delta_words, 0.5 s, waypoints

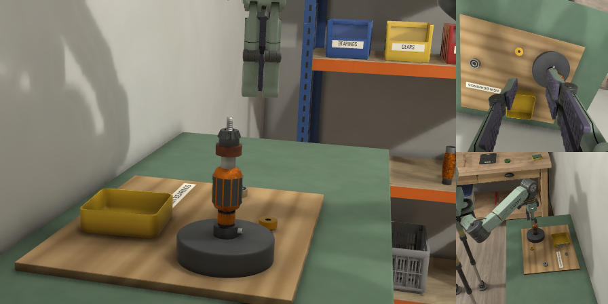R 44 109 819, 0 100 0, 0 0 -100, 42. Camera 1160, 1 24 97, 100 -3 0

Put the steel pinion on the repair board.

R left 36 down 4 near 62
